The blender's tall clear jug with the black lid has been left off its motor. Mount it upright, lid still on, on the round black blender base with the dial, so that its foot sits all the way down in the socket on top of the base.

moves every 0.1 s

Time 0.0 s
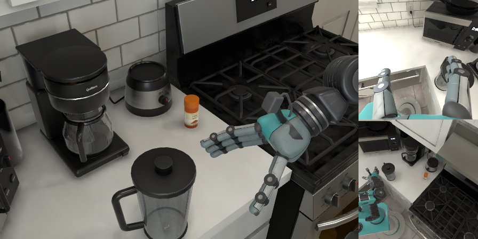C539 R522609351422552466456493589106t500436622i519562623m500562623r481562623

hold
Rt500497499i500503499m500503499r500503499
Rt500489494i500512494m500512494r500512494
Rt500479485i500522486m500522486r500522486
Rt500475480i500526481m500526481r500526481
Rt500479481i500521483m500521483r500521483
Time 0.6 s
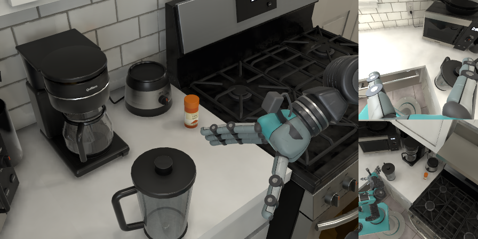C539 R522608351422552466456493589106t500416609i519586609m500586609r481586609

hold
hold
hold
R500501502t500500499
R501508511t500503503i500498502m500498502r500498502
R503517522499501499500t500506506i500494505m500494505r500494505
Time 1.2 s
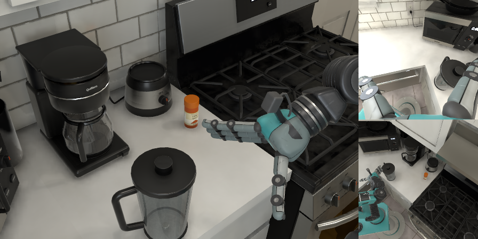C539 R522610353422552466456493589106t500409601i519591604m500591604r481591604

R504525532t500508507i500491507m500491507r500491507
R504531537499501499500t500507506i500492505m500492505r500492505
R503534540499501499500
R502535540499501498500t500501500
R501536539499501498500t500503502i500497501m500497501r500497501
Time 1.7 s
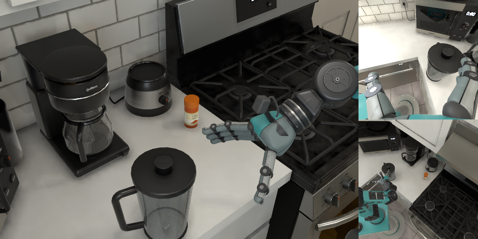C539 R524626372422553466457496590106t500419610i519580612m500580612r481580612

R499537537499501498500t500505503i500497502m500497502r500497502
R497539535499501499500t500505504i500495504m500495504r500495504
R495540533499502499500t500505504i500495504m500495504r500495504
R493539528t500504503i500495504m500495504r500495504
R491537522499501498500i500497501m500497501r500497501
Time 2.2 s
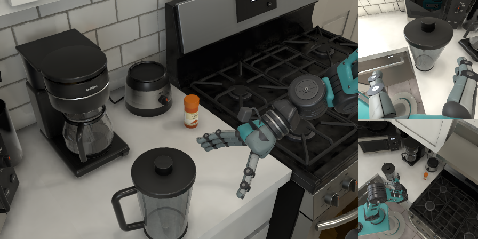C539 R522647390423554466459499591106t500424615i519574617m500574617r481574617

R490531516t500509505i500494503m500494503r500494503
R491523509t500502501i500499501m500499501r500499501
R495512505
R499504502
hold
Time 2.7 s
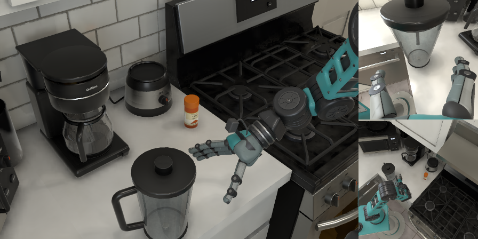C539 R519657395423554466459500591106t500428617i519572618m500572618r481572618

R500500499
R498500499
R491502496498501504500
R483505493496501508500
R476507490496500509500
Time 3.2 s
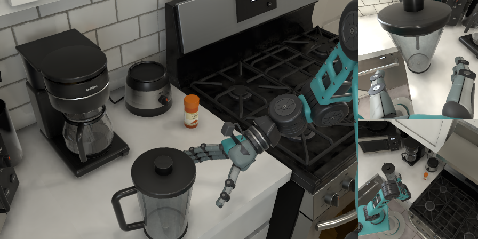C539 R513659393419548465460500592106t500428616i519572618m500572618r481572618

R473507488496500509500
R474507488496500508500
R476507490497500506500
R479506491499500504500
R482504492499500503500
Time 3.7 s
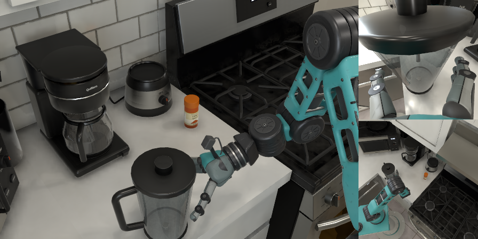C539 R501662387415537462460500591106t500428616i519572618m500572618r481572618

R486503494
R489503495
R494501497
R498500499
hold
hold
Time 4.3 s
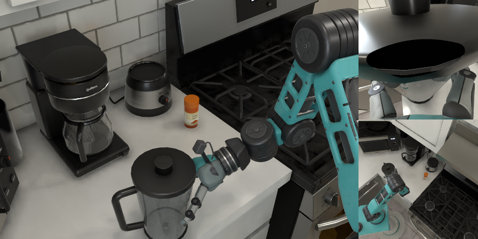C539 R497663385415536462460500592106t500428616i519572618m500572618r481572618

Ri500496502m500496502r500496502
Rt500503502i500492504m500492504r500492504
Rt500507505i500489505m500489505r500489505
Rt500510505i500488503m500488503r500488503
Rt500511504i500489502m500489502r500489502
Rt500512502i500499500m500490500r500490500
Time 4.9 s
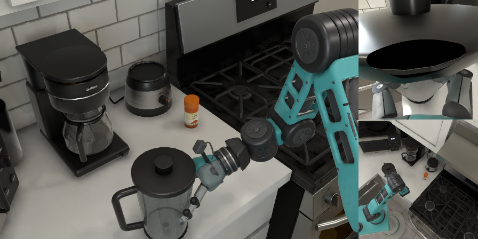C539 R497663385415536462460500592106t500435621i519560622m500558623r481557623

Rt500499500m500499500r500495500
Rt500494498m500501500r500499500
Rt500510505i500486502m500488502r500491501
R500500500t500528508i500479503m500481502r500485502
Rt500540508i500476503m500477502r500480502
Rt500538507i500477503
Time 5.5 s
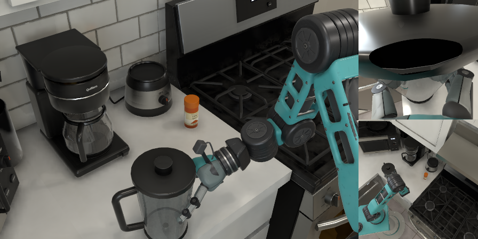C539 R497663385415536462460500591102t500438622i519559622m500555623r481552623

Ri500476503m500478502
Rr500481502
Ri500475503m500477502
R500499501
R501491506500502500500
R502482513500503500500
R503472521500504500500
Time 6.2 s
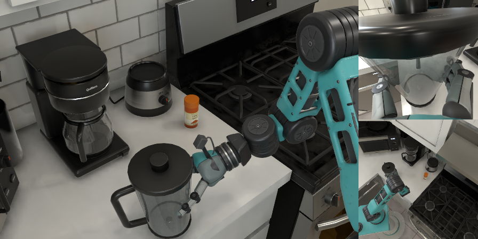C539 R497660388414536464462500592102t500439622i519558622m500555623r481553623

R504465529500505501500t500534505r500479501
R506463534500506501500t500535505r500480501
R506463538500507501500
R506466541500507500500
R506469543500508500500
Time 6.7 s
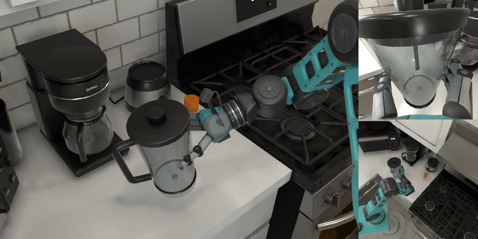C539 R500642406411537474472500596099t500439623i519555623m500553623r481551623

R506474545500509501500
R507477547500509501500
R507481549500509501500
R507484550500509501500
R505488551500509501500
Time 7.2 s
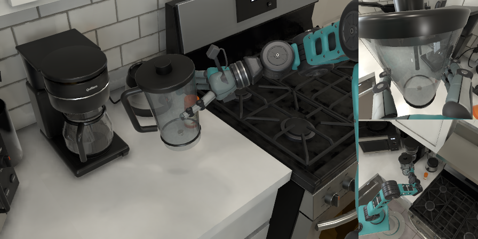C539 R503630432408536488487500599099t500439623i519555623m500553623r481551623

R503490552500510501500
R499490551500510501500
R497491551500510500500
R492493551500510500500
R488495551500510501500
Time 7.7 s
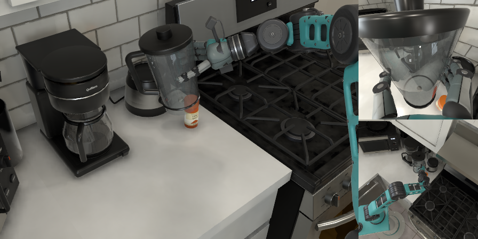C539 R502626460407537504505501600099t500439623i519555623m500553623r481551623

R484496550500510501500t500534505i500479502r500480501
R480497549501510501500
R476499547501510501500
R475501546501509501500
R475501543500509501500
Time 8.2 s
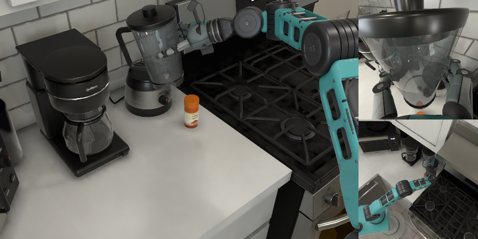C539 R491626486409536520522500598099t500439623i519555623m500553623r481551623

R476502541500509501500
R479503535501507501500
R483505529501506501500
R488505522501505501500
R491505516500503501500
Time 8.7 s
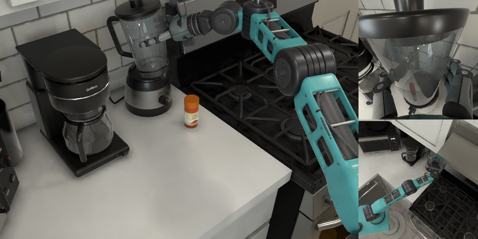C539 R481629503412536531533500594099t500439623i519555623m500553623r481551623

R496503509500502500500
hold
R500496500501500501500
Rt500533505m500479501r500479501
hold
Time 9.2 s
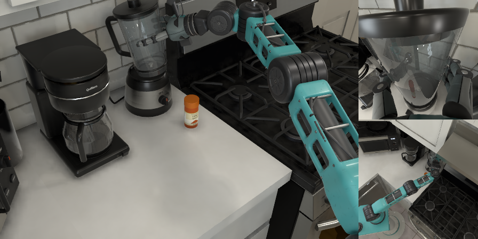C539 R480630506413536532535500594099t500439623i519555623m500553623r481551623

hold
hold
R501500500501500504500
R501501501502500508500t500532505
R502501502503500510500
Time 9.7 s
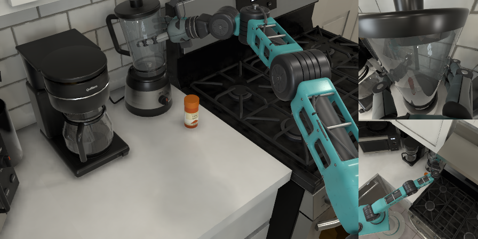C539 R480630506410530533535501594099t500439623i519555623m500553623r481551623

R502501501504500510500
R502500501503500509500
R501500501502500508500
R501501501
R500499500501500502500
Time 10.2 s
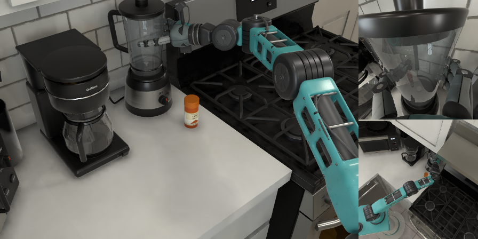C539 R481631507408517534535501594099t500439623i519555623m500552623r481550623

hold
R500499499
hold
hold
hold
R501500500
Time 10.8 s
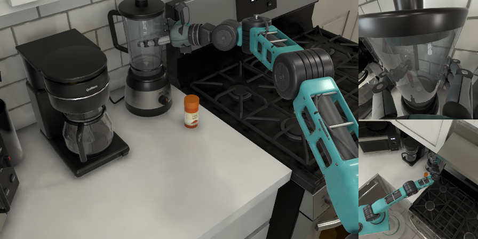C539 R481631506408517534535501594099t500439622i519555623m500552623r481550623

R502501499
R502502499
R501503500
R500505500
R500505500
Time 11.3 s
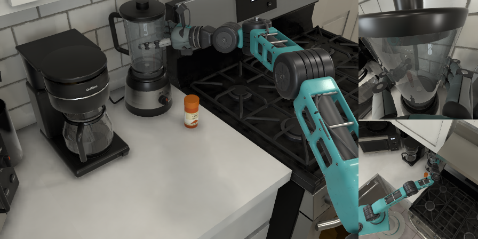C539 R482633506408517534535501594099t500439622i519555623m500552623r481550623

R500504500
R500505500
R500504500
R500506500
R500508500
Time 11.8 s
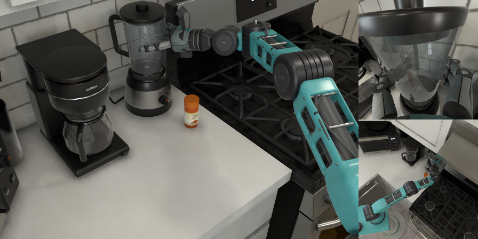C539 R481634506408517534535501594099t500439623i519555623m500552623r481550623

R500499500
hold
hold
hold
Rt500531506i500480502r500479501
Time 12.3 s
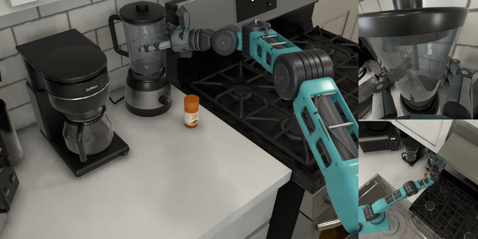C539 R481634506408517534535501594099t500439622i519554623m500552623r481550623

hold
R500500500500500500500t500525506i500484502m500484502r500483502
Rt500509503i500494501m500494501r500494501
Rt500501500i500501500m500501500r500501500
R501500500t500500501
Rt500500501i500501500m500501500r500501500
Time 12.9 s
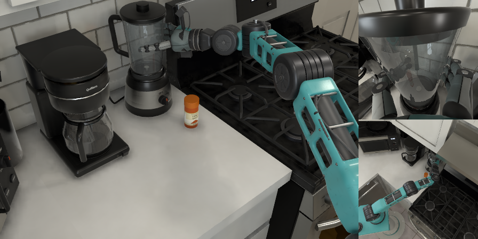C539 R481634506408517534535501594104t500435622i519556623m500554623r481552623

Rt500500501i500501500m500501500r500501500
Rt500500499i500503500m500503500r500502500
Rt500496497i500508500m500508500r500508500
Rt500490493i500511497m500513497r500513498
Ri500509496m500512496r500514496
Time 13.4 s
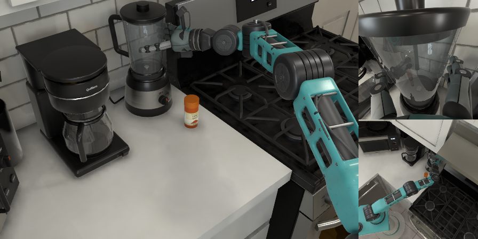C539 R482634506408517534535501594106t500430618i519566622m500565622r481563622

Rt500494496
Rt500498499
Rt500501500
Rt500502501
Rt500502502
R506499497
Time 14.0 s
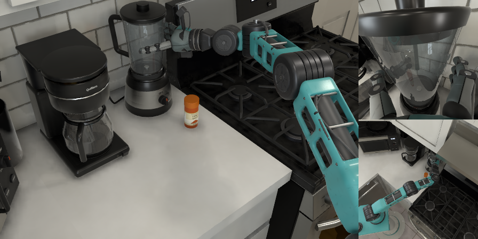C539 R482634506408517534535501594106t500427617i519569619m500570619r481569620

R514498493499500499500
R523495490499500498500
R527493489499500496500t500501500
R531490489498500493500
R533488488497500491500
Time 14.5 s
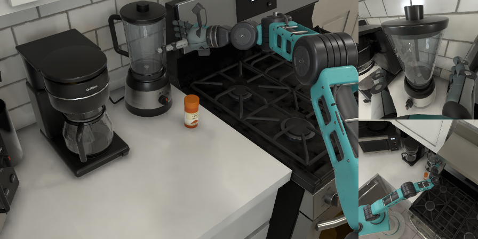C539 R495631501409525534535501594106t500429618i519569619m500570619r481569620

R530488490496500491500
R524489492497500492500
R514494496
hold
hold
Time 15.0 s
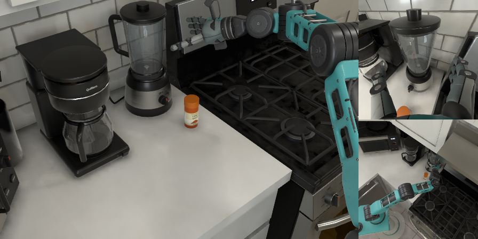C539 R504627498412534533535501594106t500429617i519569619m500570619r481569620

hold
R500500500
hold
hold
hold
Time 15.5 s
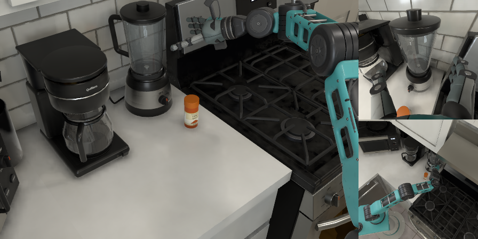C539 R504627498412534533535501594106t500429617i519569619m500570619r481569620

hold
hold
hold
hold
hold
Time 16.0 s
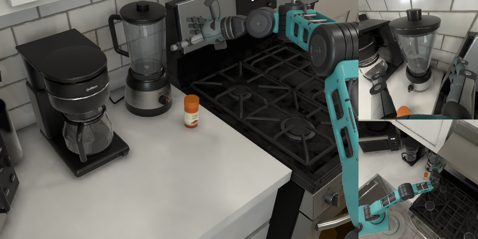C539 R504627498412534533535501594106t500429617i519569619m500570619r481569620

done
